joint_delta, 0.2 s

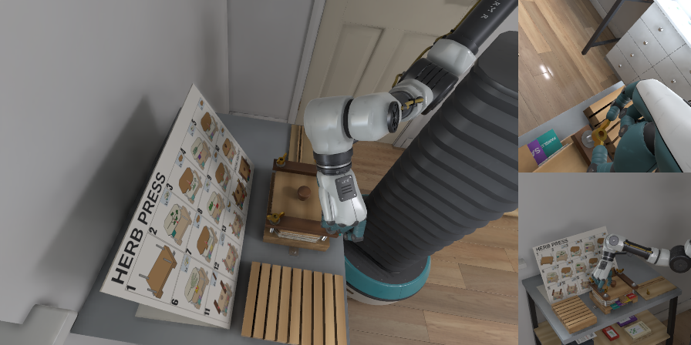R joints 32 4 78 38 -94 -59, 541 -165 135, -3 0 -100, 41 91 -1, 21, tips 17 22 107, 17 71 108, 6 45 63, -10 42 56, -22 42 51. Torso joints 460. Base. Camera 841 -142 608, -46 -37 -80, -70 71 8

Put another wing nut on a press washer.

R497499494499506494485t500507498i501492497m500500500r500500500l501499501 B500500500
